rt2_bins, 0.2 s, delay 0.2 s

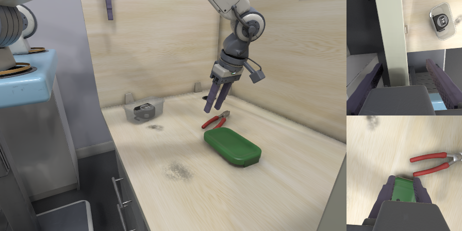R 773 -229 103, -9 33 -94, 98 18 -3, 33. L 574 204 363, 0 0 -100, 0 -100 0, 80. Camera 419 -707 340, 38 83 -41, 90 -43 -2

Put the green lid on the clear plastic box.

0 137 113 113 106 122 117 149 128 128 128 128 128 128 0
